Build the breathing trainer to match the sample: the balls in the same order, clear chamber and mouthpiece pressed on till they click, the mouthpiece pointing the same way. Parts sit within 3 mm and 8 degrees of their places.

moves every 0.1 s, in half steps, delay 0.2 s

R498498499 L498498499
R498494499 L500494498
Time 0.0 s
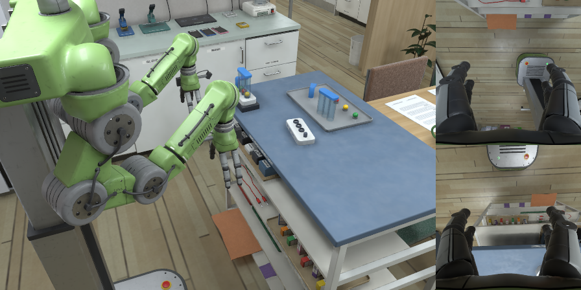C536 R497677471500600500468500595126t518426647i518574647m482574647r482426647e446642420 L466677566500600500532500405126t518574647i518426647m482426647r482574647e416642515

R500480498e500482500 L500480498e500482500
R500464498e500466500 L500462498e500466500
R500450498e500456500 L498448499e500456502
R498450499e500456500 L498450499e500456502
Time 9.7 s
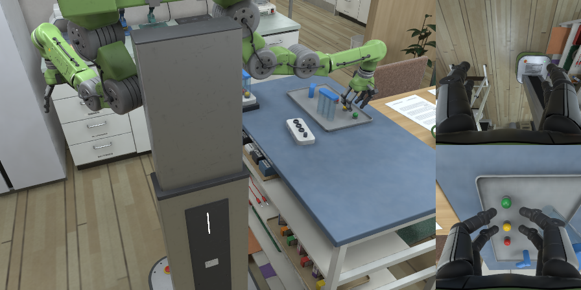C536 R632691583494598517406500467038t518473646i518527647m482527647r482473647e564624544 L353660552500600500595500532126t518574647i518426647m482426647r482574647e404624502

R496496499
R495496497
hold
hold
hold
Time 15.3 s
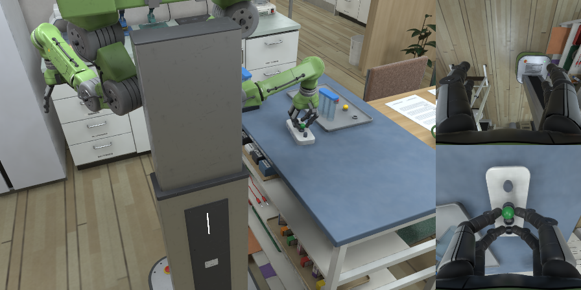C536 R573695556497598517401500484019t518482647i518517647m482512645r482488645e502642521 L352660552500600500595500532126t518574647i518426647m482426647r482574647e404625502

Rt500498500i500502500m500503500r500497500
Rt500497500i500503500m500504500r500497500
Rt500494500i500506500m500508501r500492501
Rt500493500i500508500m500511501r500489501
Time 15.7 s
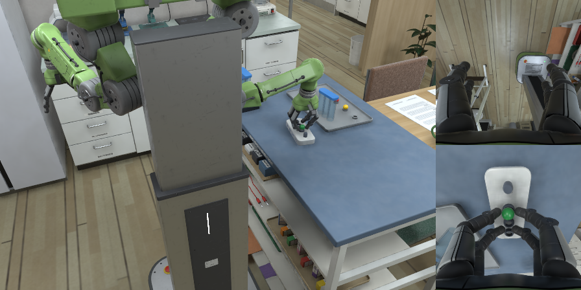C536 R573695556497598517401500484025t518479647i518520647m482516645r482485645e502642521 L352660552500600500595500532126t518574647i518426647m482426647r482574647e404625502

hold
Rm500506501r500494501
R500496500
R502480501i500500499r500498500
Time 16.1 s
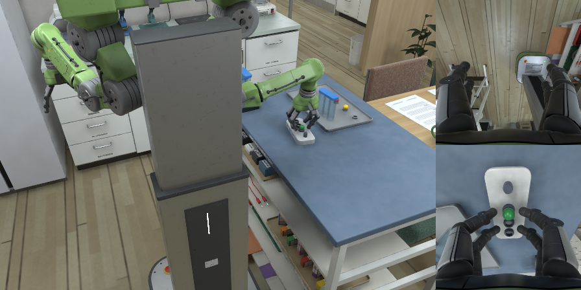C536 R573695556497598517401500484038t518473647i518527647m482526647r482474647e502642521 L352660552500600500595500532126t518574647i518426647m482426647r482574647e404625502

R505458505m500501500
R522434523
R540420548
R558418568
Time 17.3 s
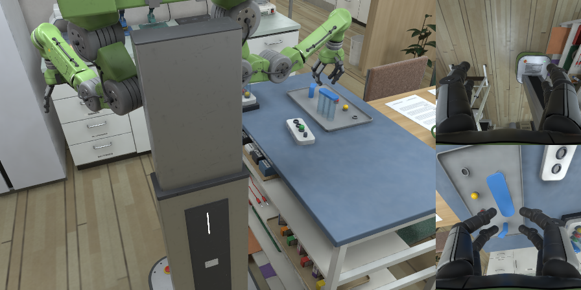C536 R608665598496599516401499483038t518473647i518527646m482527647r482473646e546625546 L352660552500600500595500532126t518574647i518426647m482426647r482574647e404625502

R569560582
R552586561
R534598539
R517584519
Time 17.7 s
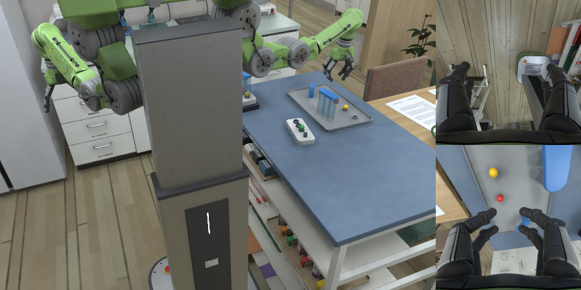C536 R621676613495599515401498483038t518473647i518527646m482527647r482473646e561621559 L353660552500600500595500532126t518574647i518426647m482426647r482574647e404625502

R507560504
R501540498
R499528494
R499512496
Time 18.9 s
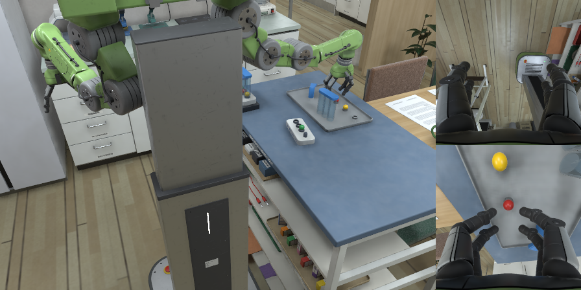C536 R623695616497599517401500484038t518473647i518527646m482527647r482473646e562625561 L353660552500600500595500532126t518574647i518426647m482426647r482574647e404625502

R498524499t500508500i500492500m500491500r500508500
R498522499t500512500i500489500m500488500r500512500
R499510496t500512500i500489500m500488500r500512500
Rt500502499i500498499m500497499r500503499
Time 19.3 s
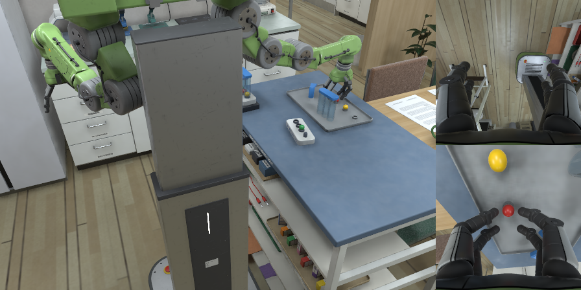C536 R623700616497599517401500484020t518483647i518519646m482518647r482481647e563625561 L353660552500600500595500532126t518574647i518426647m482426647r482574647e404625502

Rt500501499i500497499m500498499r500501499
hold
Rt500504499i500495499m500496499r500503499
Rr500503500
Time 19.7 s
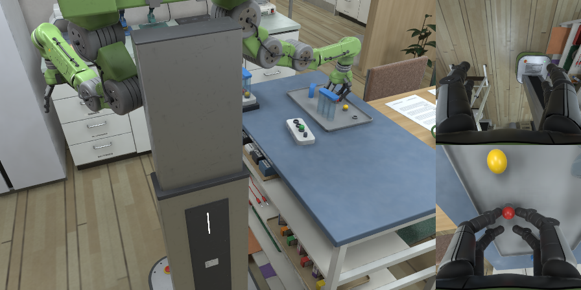C536 R623700616497599517401500484019t518483646i518518646m482515646r482484646e563626561 L353660552500600500595500532126t518574647i518426647m482426647r482574647e404625502

hold
R498496499m500499500
hold
hold
hold
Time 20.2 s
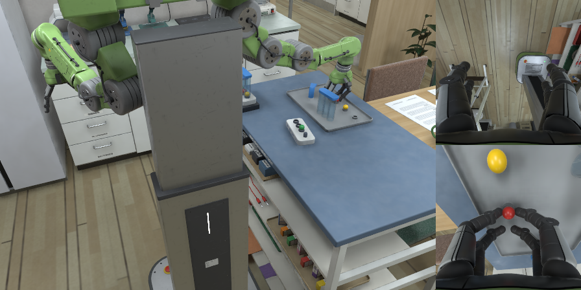C536 R623700616497599517401500484018t518484646i518518646m482511646r482487646e563626561 L353660552500600500595500532126t518574647i518426647m482426647r482574647e404625502

R497478497
R489458497
R467446498
R442442498
R424448494
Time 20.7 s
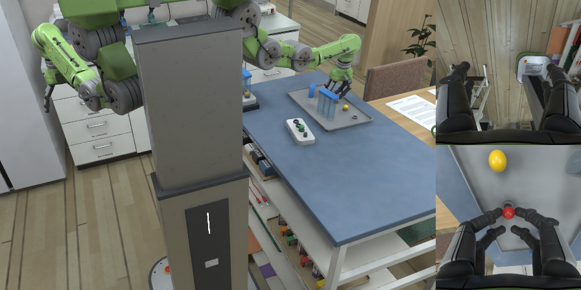C536 R622694616498599517401500484018t518484646i518518646m482511646r482487646e559627560 L353660552500600500595500532126t518574647i518426647m482426647r482574647e404625502

R417458489
R412468484
R412472478
R414478467
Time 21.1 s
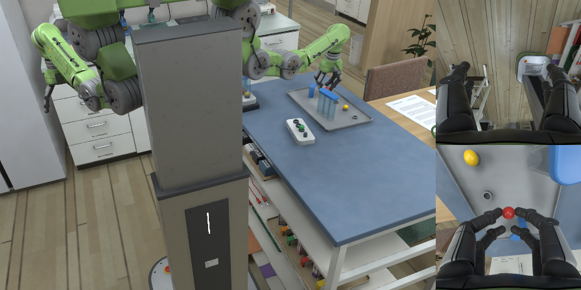C536 R606684615498598517401501484018t518484646i518518646m482511646r482487646e546634555 L352660552500600500595500532126t518574647i518426647m482426647r482574647e404625502

R416482459
R422486449e439512451
R428488439
R437494429
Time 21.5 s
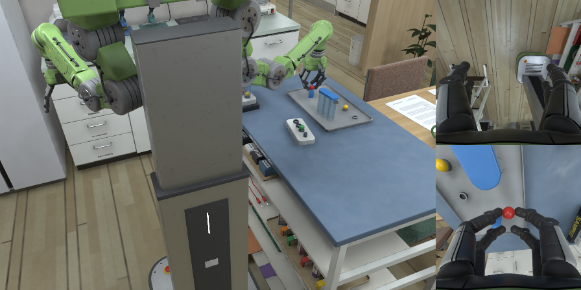C536 R586679607498598518401501484018t518484646i518518646m482511646r482487646e533638545 L353660552500600500595500532126t518574647i518426647m482426647r482574647e404625502

R448500420
R459502415
R468506411
R478512409
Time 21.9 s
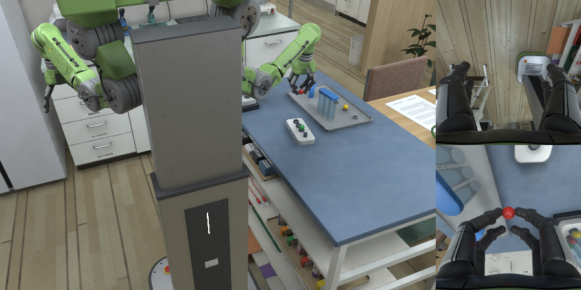C536 R575678591498598518401501484018t518484646i518518646m482511646r482487646e520641533 L352660552500600500595500532126t518574647i518426647m482426647r482574647e404625502

R486516409
R491522414
R496526423
R498528443
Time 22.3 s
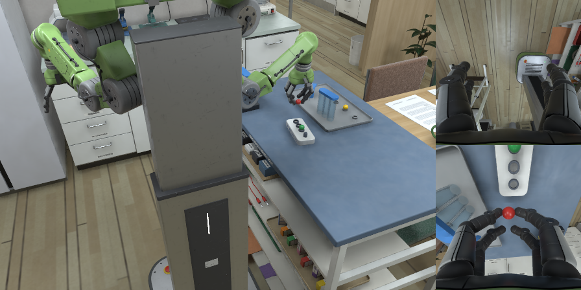C536 R572680575498598518401501484018t518484646i518518646m482511646r482487646e510641524 L352660552500600500595500532126t518574647i518426647m482426647r482574647e404625502

R500524467
R503516485
R502512493
hold
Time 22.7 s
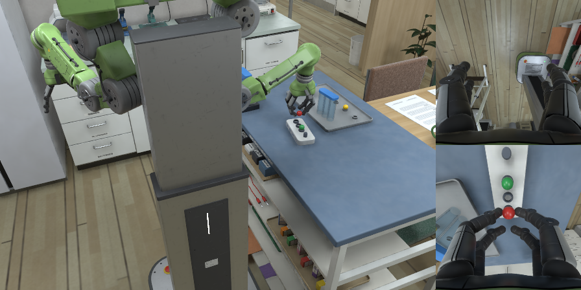C536 R571686564497598517401500484018t518484646i518518646m482511646r482487646e506642521 L352660552500600500595500532126t518574647i518426647m482426647r482574647e404625502

R500502498
hold
hold
hold
hold
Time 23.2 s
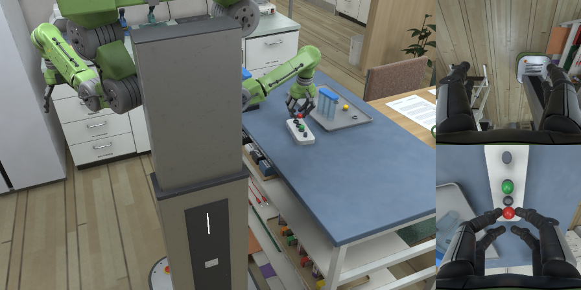C536 R571687564497599517401500484018t518484646i518518646m482511646r482487646e505643521 L352660552500600500595500532126t518574647i518426647m482426647r482574647e404625502

R502500500
hold
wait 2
R501514498
R501530498
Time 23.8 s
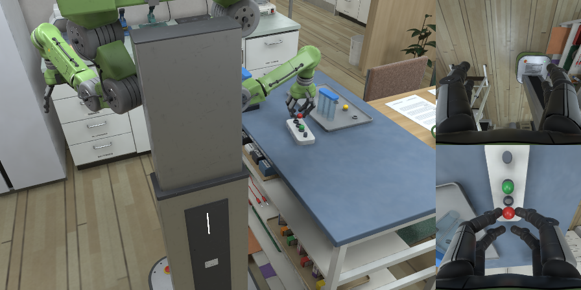C536 R572687564497599517401500484018t518484646i518518646m482511646r482487646e506643521 L352660552500600500595500532126t518574647i518426647m482426647r482574647e404625502

R501536498
R500532500t500502500i500496499
R502522500t500501500i500499500
R500512498t500499500i500501500m500501500r500499500
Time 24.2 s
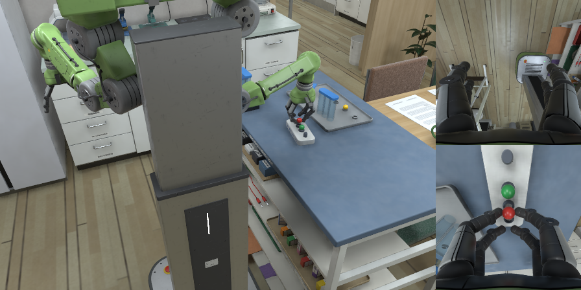C536 R572694564497599517401500484018t518484647i518518646m482511646r482487646e505645521 L352660552500600500595500532126t518574647i518426647m482426647r482574647e404625502

Ri500501500m500502500r500498500
R500502498t500498500i500502500m500503500r500497500
Rt500497500i500503500m500503500r500497500
Rt500494500i500506500m500508501r500493501
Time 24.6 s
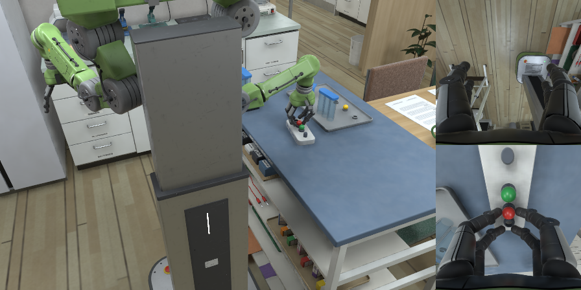C536 R572695564497599517401500484021t518482647i518520647m482513646r482485646e505645521 L352660552500600500595500532126t518574647i518426647m482426647r482574647e404625502

Rt500492500i500508500m500512501r500490501
Ri500505500m500511501r500491501
Rr500494500
R500496498
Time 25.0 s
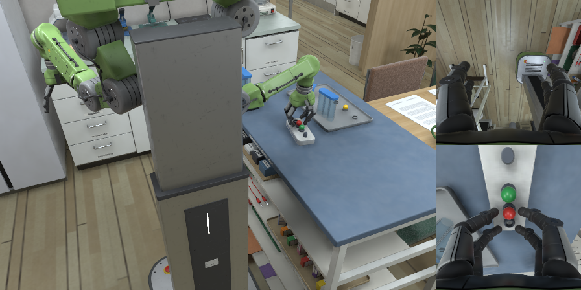C536 R572695564497599517401500484037t518474647i518527647m482525647r482476647e505645521 L352660552500600500595500532126t518574647i518426647m482426647r482574647e404625502

R502478500r500498500
R507454502
R529428516
R553412532
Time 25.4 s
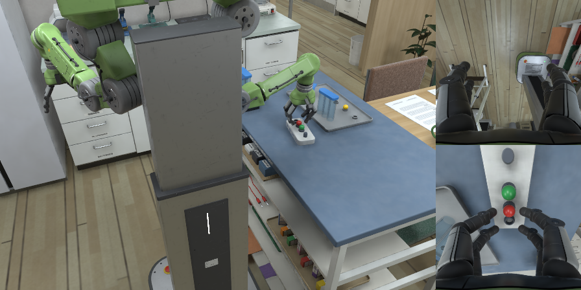C536 R572691564497599517401500484038t518473647i518527647m482526647r482473647e506644522 L352660552500600500595500532126t518574647i518426647m482426647r482574647e404625502

R577410547
R592418556
R602430564
R609444566
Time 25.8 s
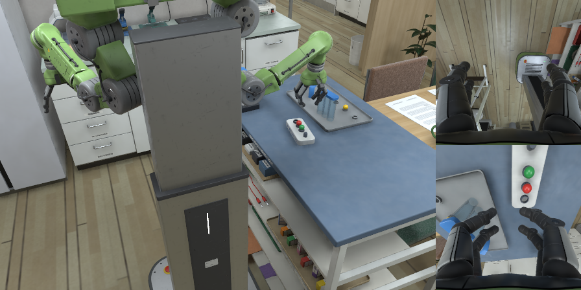C536 R590671575497599517401500484038t518473647i518527647m482526647r482473647e524636531 L352660552500600500595500532126t518574647i518426647m482426647r482574647e404625502

R611464568
R613484567
R609516566
R601550560e581482546
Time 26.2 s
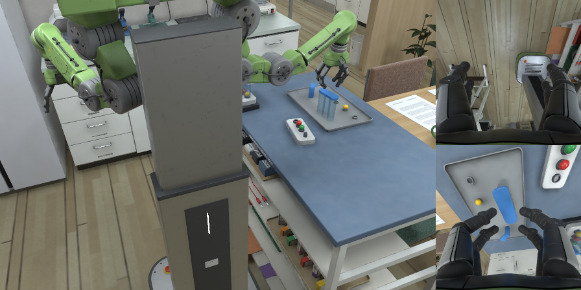C536 R613665590496599516401498483038t518473647i518527647m482526647r482473647e548626544 L353660552500600500595500532126t518574647i518426647m482426647r482574647e404625502

R575584546
R548602529
R524590515
R509566504
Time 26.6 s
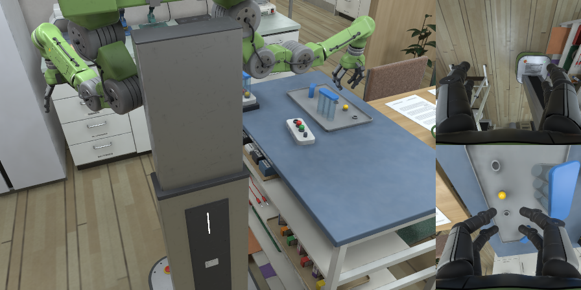C536 R628683599495599516401498483038t518473647i518527647m482527647r482473647e562624552 L353660552500600500595500532126t518574647i518426647m482426647r482574647e404625502

R501542498
R499528496
R499514496
hold
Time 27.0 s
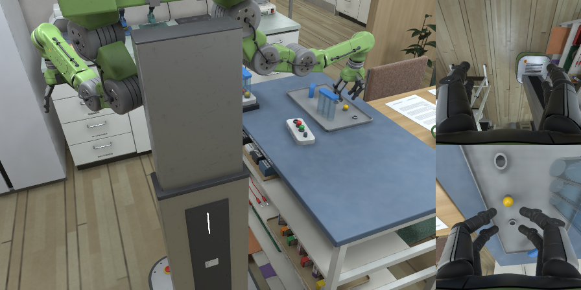C536 R629691600497599517401499484038t518473647i518527647m482527647r482473647e563627552 L352660552500600500595500532126t518574647i518426647m482426647r482574647e404625502

R500500498
hold
hold
hold
R497496497
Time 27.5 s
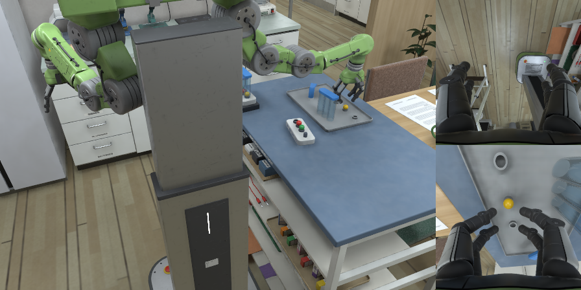C536 R629692600497599517401500484038t518473647i518527647m482527647r482473647e563627552 L353660552500600500595500532126t518574647i518426647m482426647r482574647e404625502

hold
hold
hold
R498508499
R498518499
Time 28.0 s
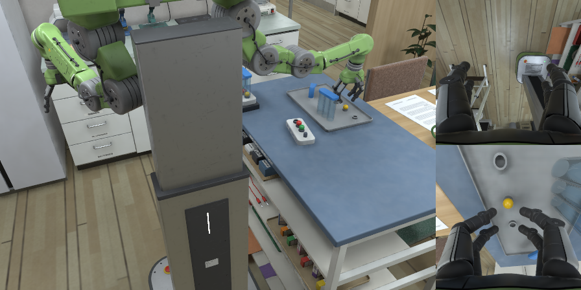C536 R628692600497599517401500484038t518473647i518527647m482527647r482473647e562628552 L353660552500600500595500532126t518574647i518426647m482426647r482574647e404625502

R498524499
R499524496t500503500i500497500m500497500r500503500
R499524496t500509500i500491500m500491500r500508500
R499522496t500513500i500488500m500488500r500512500
